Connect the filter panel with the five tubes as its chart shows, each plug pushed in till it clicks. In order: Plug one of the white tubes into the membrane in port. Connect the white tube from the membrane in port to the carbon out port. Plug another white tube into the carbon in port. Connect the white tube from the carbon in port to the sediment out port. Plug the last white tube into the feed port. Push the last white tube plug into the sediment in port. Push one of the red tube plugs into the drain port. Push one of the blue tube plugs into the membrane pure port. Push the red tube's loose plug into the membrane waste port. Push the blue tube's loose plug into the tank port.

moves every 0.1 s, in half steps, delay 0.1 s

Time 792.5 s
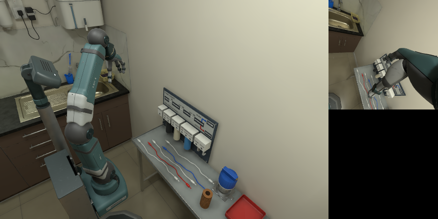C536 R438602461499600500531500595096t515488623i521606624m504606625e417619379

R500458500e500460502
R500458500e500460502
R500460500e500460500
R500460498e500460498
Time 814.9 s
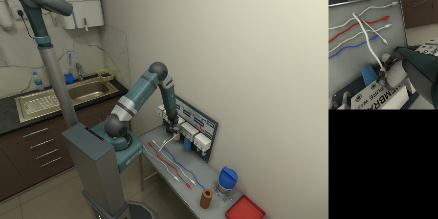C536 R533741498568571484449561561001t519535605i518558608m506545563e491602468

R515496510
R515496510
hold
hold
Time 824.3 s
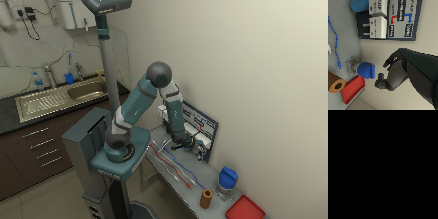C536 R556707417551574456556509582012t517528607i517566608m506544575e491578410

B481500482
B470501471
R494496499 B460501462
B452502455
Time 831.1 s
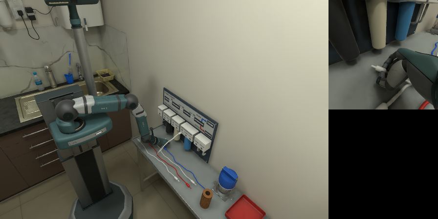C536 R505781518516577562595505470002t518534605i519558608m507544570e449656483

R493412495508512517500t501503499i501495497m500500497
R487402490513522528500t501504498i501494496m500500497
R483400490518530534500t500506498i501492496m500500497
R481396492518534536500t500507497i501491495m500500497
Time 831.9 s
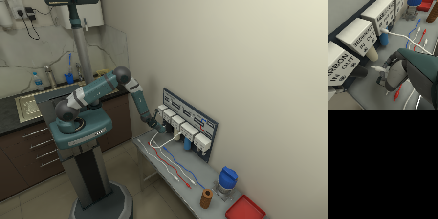C536 R498739517513568573561552441002t517534606i518558608m507545563e439609480

R512504556504510517500
R522524553501500508500
R522520537t502508496i502490494
R512510518t501507497i501491495
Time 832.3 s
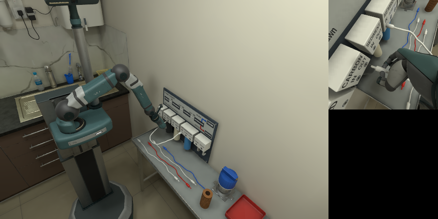C536 R502741528510567573554558439002t517534605i519558608m507545562e439614485

Rt501503499i501494497
R500498500i501495497
hold
hold
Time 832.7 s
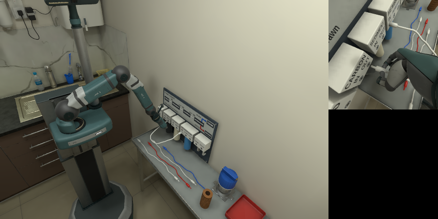C536 R502741528510567573555558440003t518534606i519558609m507545562e440614485

hold
R506500501
R512498503
R511498507
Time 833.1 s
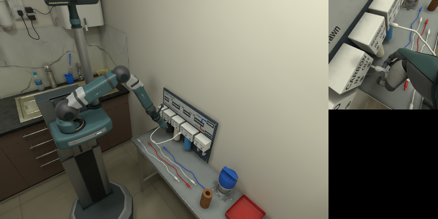C536 R503741529510567573555558439003t518534606i519558609m507545562e440615485

R509498509
R509498511500498500500
R509498509
R505498507i500493496
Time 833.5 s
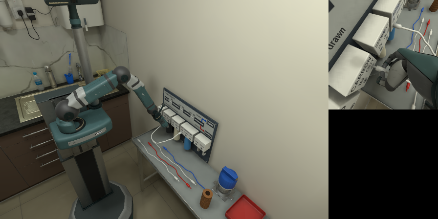C536 R505741531509567573555558440003t517534606i519558608m507545562e440616486

Rt501505498
Rt501506497i501491495
Rt502507497
Rt502510495i502488493m500500501
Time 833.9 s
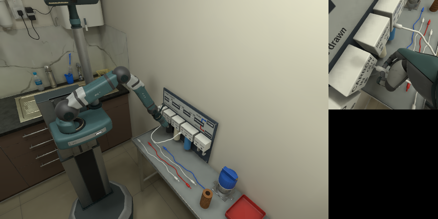C536 R505741531509567573555558440002t517534605i518558608m507545562e440616486

R507498505t503518490i504481487
R511498509t504523485i506477482
R513498512t504523486i506476482
R515496512
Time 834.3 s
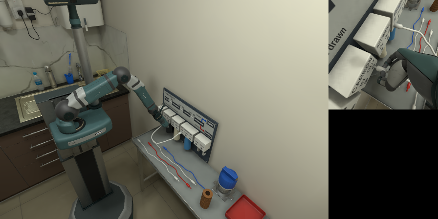C536 R506741531509567573555558440001t517536604i518558608m507545563e440617486

R513496510m500500499
Rt503518490i504480487
R509496507t501506497i501492496m500499500
R505496507t500499500i500501500m500500501
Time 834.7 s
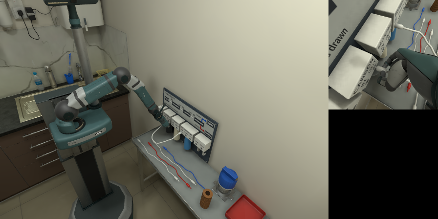C536 R506741531509567573554558440001t516535605i518558608m507545563e440617486

R500498502t501497500i500503500
R494500497t501495500i500504499
R483502488500500500500
R474500479t501499502i501495500m500498511
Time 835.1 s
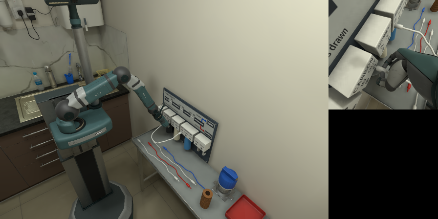C536 R505741531510567573555558440008t517531605i518562608m507545564e440616486

R478500481t500499501i500495500
R487500490t500499501
Ri500495500
hold
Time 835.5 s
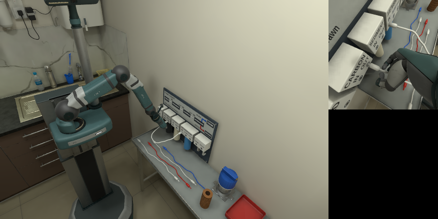C536 R502741528510567573555558440005t517530606i518557608m507543574e440614485

R500500500i500495500
Ri501495499
R502500500i501495499
R502500502i501495498
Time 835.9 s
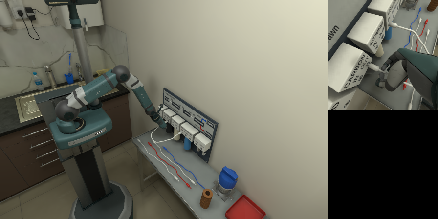C536 R502741528510567573555558440002t517530606i519551608m507543574e440614485

R504500502t500501500i500499500
R507498505t501511496i501492494m500500498
R511498507t500504500i500498499m500501500
R511498509t500504501
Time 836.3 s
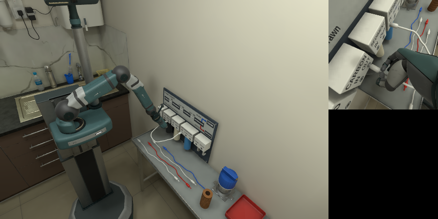C536 R503742529509568573555558440000t517533606i520549607m507543573e440615485

R513496512t501508497i501492495m500500499
R514496514t503517490i504483487m500500497
R518496516t504524483i506477479
R522496519t504524483m500500497
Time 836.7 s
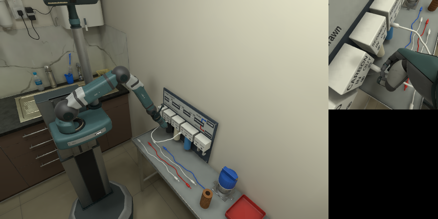C536 R503741529509568573554558439000t517535606i519550607m507544571e440616486

R526496521m500500497
R529496524500498498500m500500497
Rt504524483m500500497
Rm500500497
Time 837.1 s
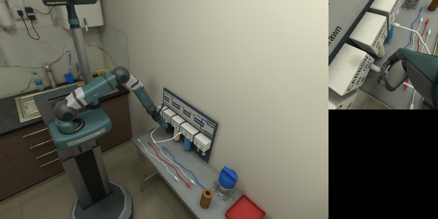C536 R503741529509568573554558439000t517536606i519550607m507544568e440616486

Ri506476479m500500497
Rm500500497
hold
R516498518t504520487i505481484
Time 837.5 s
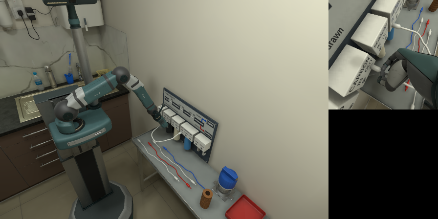C536 R504741530509567573554558440000t517536606i519550607m507544565e440616486

R511498513t502508494i502496494m499501503
R505498511t501496501i499511500m499500505
R502498504t500492501i498515501m500498508
R499484490500502500500t499490502i496516502m500499507
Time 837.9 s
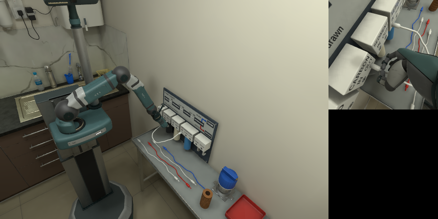C536 R504741530509567573555558440002t518534606i520557606m506544569e440615486

R494470469500504500500t499493501i496513502
R484452444501504494500t500498500i498503500
R477438425501502488500i499499500
R465436417500500480500i500497500
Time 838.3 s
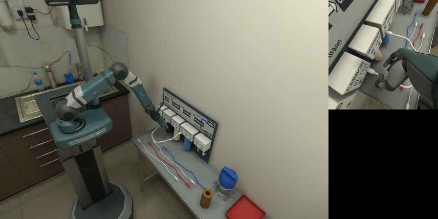C536 R501731519515566573556556439013t517528607i517568608m506543574e437604479

R453438418501496474500
R452448426499496472500i500499500
R461460439499496476500
R478478465500498484500
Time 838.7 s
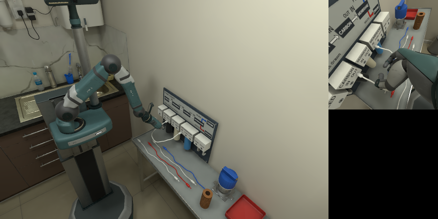C536 R492719503526562574567543440012t518528607i517566608m506543574e431593470

R491494489
hold
R500500500
hold
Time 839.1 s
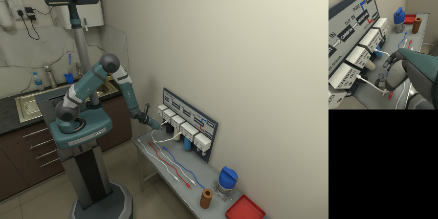C536 R491718501527562574568542440012t518528607i517566608m506543574e431592470

B505500500
B517500500
B533500500
B545500499
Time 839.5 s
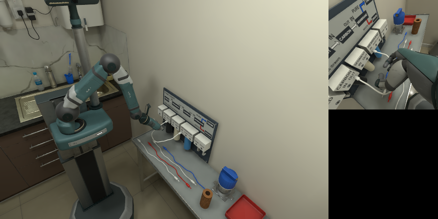C536 R495718496527562574569541440012t518528607i517566608m506543574e435592464

B553500499
B556500499
B554500499
B546500499
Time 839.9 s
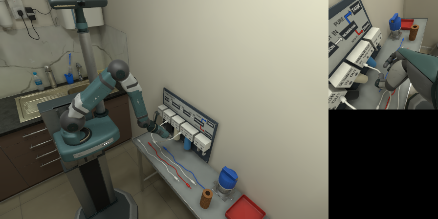C536 R510719475527562574568542440012t518528607i517566608m506543574e449592444

B535500499
B521500499
B507500501
B501500507
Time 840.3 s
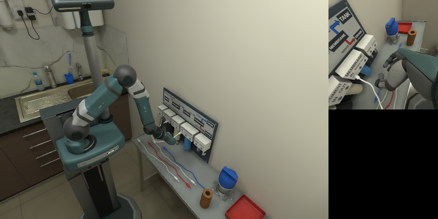C536 R516719467527561574568542440012t518528607i517566608m506543574e454592436

B503500517
B506500527
R502500496 B509500535
B511500543
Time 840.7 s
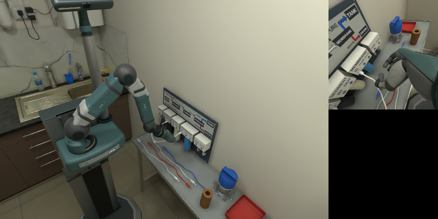C536 R513718476521562576573542446012t518528607i517566608m506543574e455592439

B513500551
R500500502 B514501558
B516501564
B517501569
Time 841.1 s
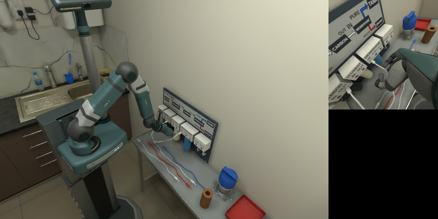C536 R507718491508561578581542459012t518528607i517566608m506543574e456592446

B518501573
B519501577
B520501579
B520501580
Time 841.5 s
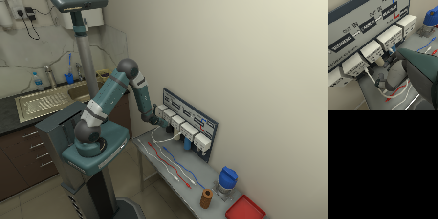C536 R495718511490562578588542478012t518528607i517566608m506543574e455592455

B520502581
B520502580
B519501576
B518501572
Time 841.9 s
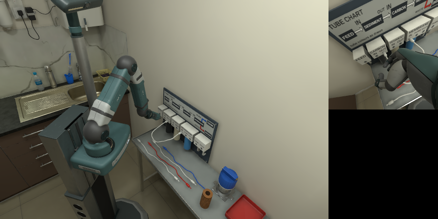C536 R477718528472562574591542500012t518528607i517566608m506543574e452592464

B517501569
B516501564
B515501558
B513501550
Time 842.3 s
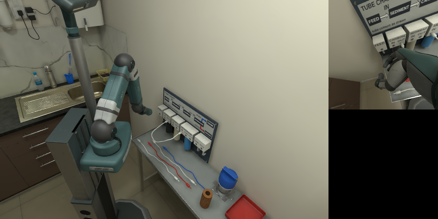C536 R460718539458562566589542518012t518528607i517566608m506543574e448592471

B510501542
B508501533
B506501525
R502500498 B504500516
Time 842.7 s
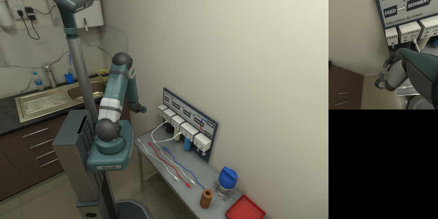C536 R449718543451562561587542528012t518528607i517566608m506543574e445592474

hold
hold
hold
hold
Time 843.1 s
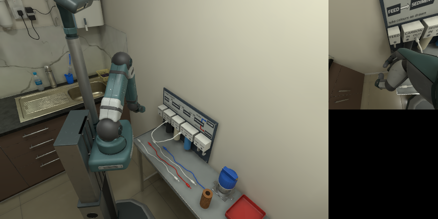C536 R449718543450562561586542529012t518528607i517566608m506543574e445592475

hold
R503522490500496496500
R505548478501494492500
R506574468502490486500
R509594461502486482500
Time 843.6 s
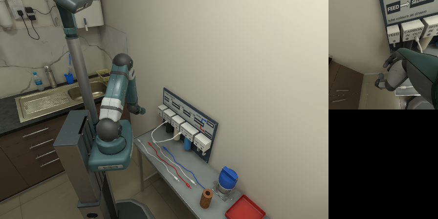C536 R449726540451563560587538532012t518528607i517566608m506543574e447600481

R509604457503482478500
R509606457501480474500
R509608455501480474500
R510608453501482474500
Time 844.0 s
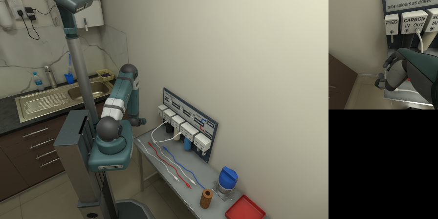C536 R451749531455571553587522545012t518528607i517566608m506543574e452623492

R509602455501484476500
R507594461501486478500
R505576474502492486500
R504554486501496494500
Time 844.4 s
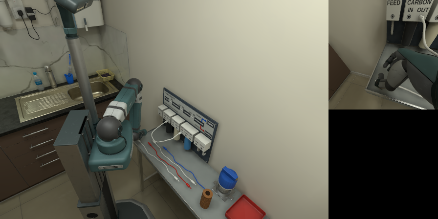C536 R453771522461578549583507555012t518528607i517566608m506543574e455646495

R503528494
hold
hold
R500500500
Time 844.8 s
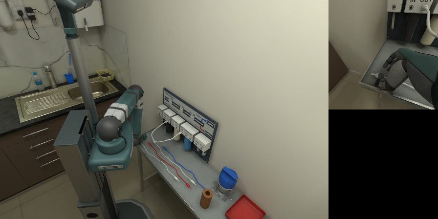C536 R453776521462579549583505556012t518528607i517566608m506543574e456649495

R500502500
R500514502498498498500
R500528504496496498500
R498536504
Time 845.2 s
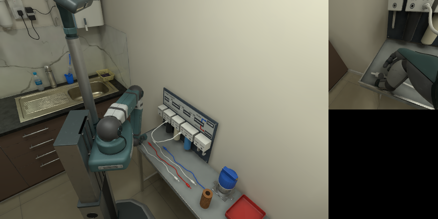C536 R453780521462580547582505557012t518528607i517566608m506543574e456652495

R502534504498498498500t500505500i501495500
R511526507498500498500
R517518510500504500500i501495500
R513510508i500495500
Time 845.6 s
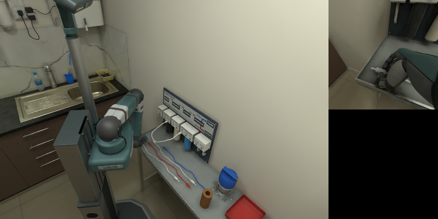C536 R455786523463580547582505557005t518532607i518561607m506543574e456657495

Rt499497500i500496501
Rt500499499i500499500
Rt501505497i501496498m500500499
Rt501510496i501492496m500500497
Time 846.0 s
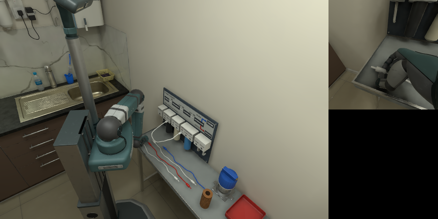C536 R456786523463580547583505556003t518532606i519557607m506543573e457657495

Rt501511495i501491495
Rt501510496m500500497
Ri502491496m500500497
R498498500t501510496m500500497
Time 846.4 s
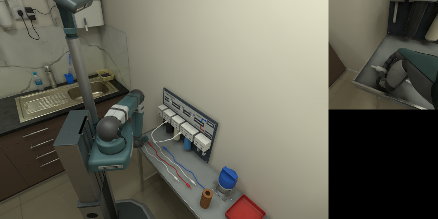C536 R456786523463580547583505556002t518533606i519557607m506543570e457657495

R500480500t501510495i502490496m500500497
R500458500500502502500t501508496i501491496m500500497
R506432499499510510500t500505497i500494497m500500497
R512416499498520520500t500504498i500495498m500500497
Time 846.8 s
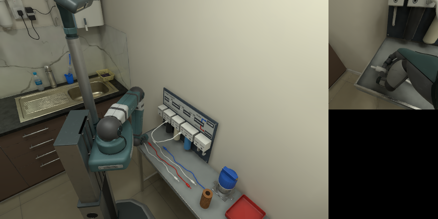C536 R457775523462579548585510552002t518534606i519557608m506544566e457648495

R520412498499530528500m500500497
R524412499498538534500t500506497i501494497m500501498
R524416499498540536500i502492496
R524420499498542536500t501508496i502491495m500501499
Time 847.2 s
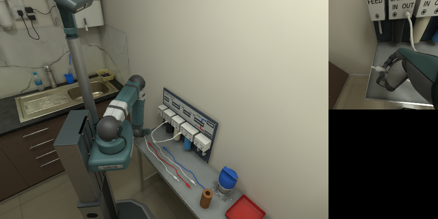C536 R461758523458570558591530529002t517534606i519557608m506544563e460626491

R527422497496542534500t501509495i502490494
R528424499496542534500t501510495
R532428500496544532500
R536432500496546532500i502490494
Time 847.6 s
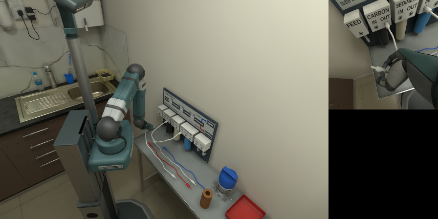C536 R467741524462561569585553499002t517534606i519557608m506545563e460607482

R542438501496546530500
R548446504497546528500
R550460506497546526500
R552476506497548526500
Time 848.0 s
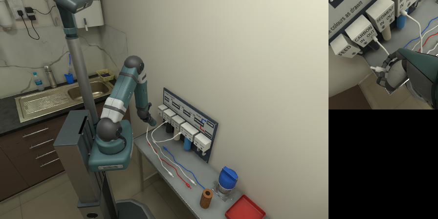C536 R478729525476556579565570470002t517534607i520557608m506545563e460595472

R551500508499548524500
R549520512501546522500
R540536517502538518500
R532542522503528512500
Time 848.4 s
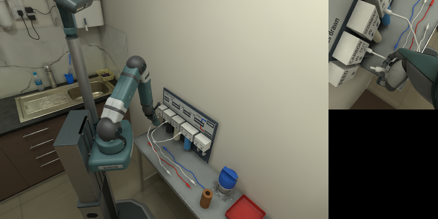C536 R488732528495554584539579452002t517534607i520557608m506545563e464598473

R525542531501516506500t503509495i500491495
R522538537t503507496i500492496
R520528537t501505498i499494498
R521518531500500500500
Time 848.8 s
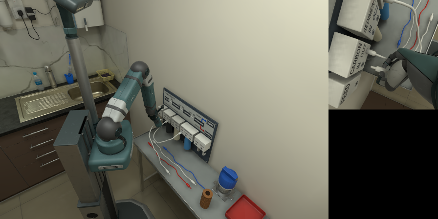C536 R493740535499553585533580450002t518534606i519557608m506545563e467607479

R514508520t500506497i501493497
Rt501508496i502491495
Rt501509496i502490495
Rt502510495i502489494
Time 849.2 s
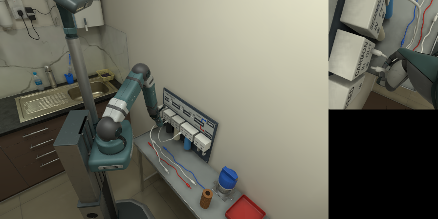C536 R495741538499553585533580450002t517534607i519557608m506545563e468609479

Rt502511495
Ri502489494
hold
Rt502511494
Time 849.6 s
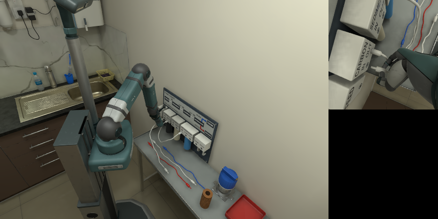C536 R495741538499553585533580450002t517534607i518557608m506545563e468609479

R504498502500500500500
R511496505
R515496508
R515496512500500500500
R516496514
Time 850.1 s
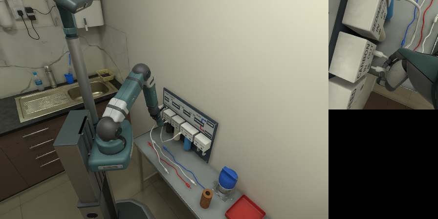C536 R497741538500554584532580449002t517534606i518557608m506545563e469609479

R516496514502500498500
R515496512
R509496509
hold
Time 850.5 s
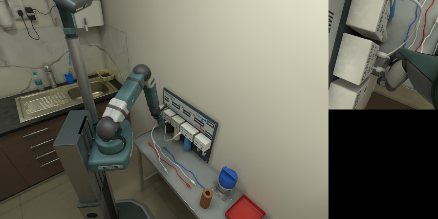C536 R498741540501553585531580449002t516534606i518557608m506545563e469610479

hold
hold
hold
R511496511t503514493i503486492
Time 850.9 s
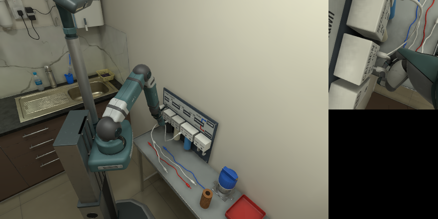C536 R498741540501553585531580449002t516534606i518557608m506545563e469610479

R512496514t504521487i505479486m500500501
R514496514t506525483i506476482
R516494516500500500500t506525483
R514494516
